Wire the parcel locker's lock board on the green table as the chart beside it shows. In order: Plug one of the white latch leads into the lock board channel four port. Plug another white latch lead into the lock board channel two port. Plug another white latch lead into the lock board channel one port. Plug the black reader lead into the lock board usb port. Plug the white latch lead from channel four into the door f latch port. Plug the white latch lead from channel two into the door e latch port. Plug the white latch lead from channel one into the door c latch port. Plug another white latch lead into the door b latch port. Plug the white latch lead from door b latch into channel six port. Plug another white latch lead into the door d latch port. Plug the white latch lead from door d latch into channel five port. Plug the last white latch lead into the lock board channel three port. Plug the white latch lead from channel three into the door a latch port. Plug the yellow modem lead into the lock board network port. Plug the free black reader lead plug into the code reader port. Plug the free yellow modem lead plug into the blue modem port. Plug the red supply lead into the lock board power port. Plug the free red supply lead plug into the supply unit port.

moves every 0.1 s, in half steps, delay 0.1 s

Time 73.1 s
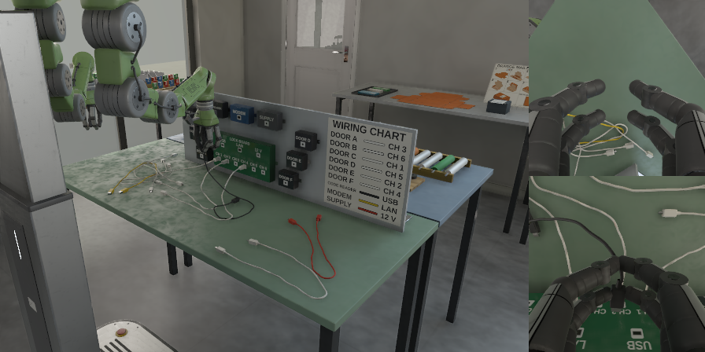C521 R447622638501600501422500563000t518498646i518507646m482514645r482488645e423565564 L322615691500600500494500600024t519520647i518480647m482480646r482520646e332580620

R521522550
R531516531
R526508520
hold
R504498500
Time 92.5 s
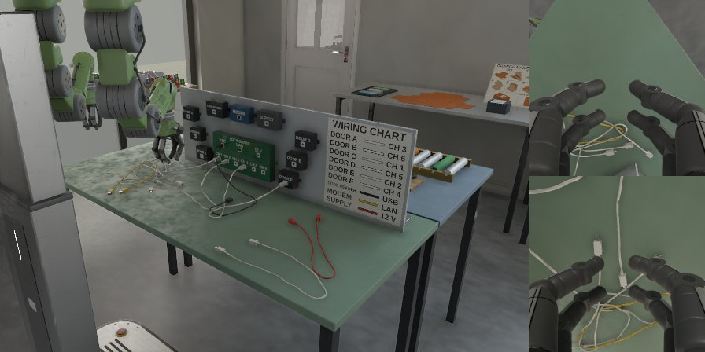C521 R407632637500600500438500421024t518480647i518520647m482520647r482480647e410575560 L322615691500600500494500600024t519520647i518480647m482480646r482520646e332580620

R454528520
R477528510502498500500
R492522501
R500514498
hold
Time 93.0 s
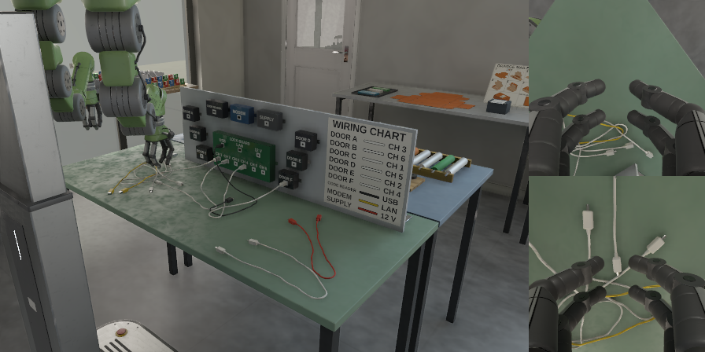C521 R401638641500600500441500419024t518480647i518520647m482520647r482480647e408576563 L322615691500600500494500600024t519520647i518480647m482480646r482520646e332580620

R502498498
hold
hold
R502506498500498500500
R502514498500496500500
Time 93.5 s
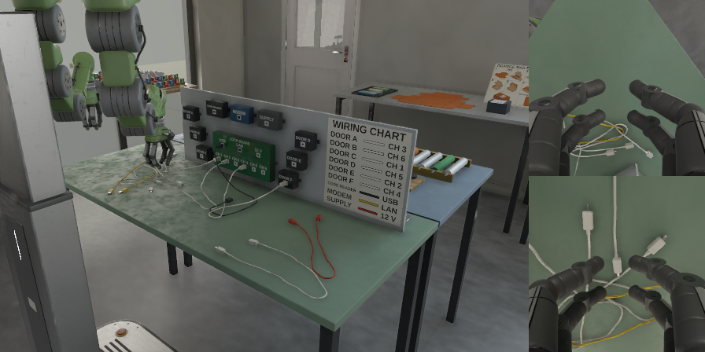C521 R401638641500600501441501420024t518480647i518520647m482520647r482480647e408576563 L322615691500600500494500600024t519520647i518480647m482480646r482520646e332580620

R504528496500494500500
R506540495500492500500
R506552495500492500500
R504558496500494500500
R504556496
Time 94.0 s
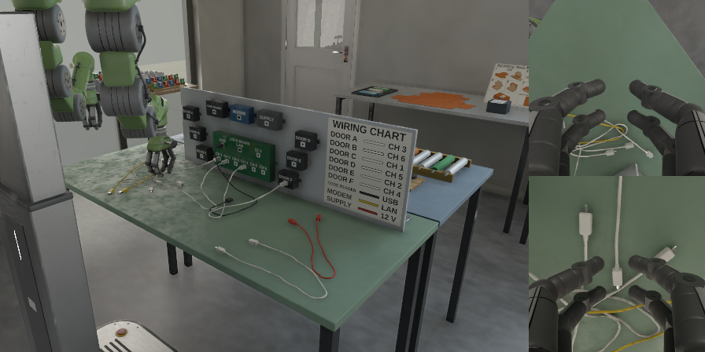C521 R402648640500600500446500416024t518480647i518520647m482520647r482480647e408578563 L322615691500600500494500600024t519520647i518480647m482480646r482520646e332580620

R502546498
R500532498
R500522496
R500510496
hold
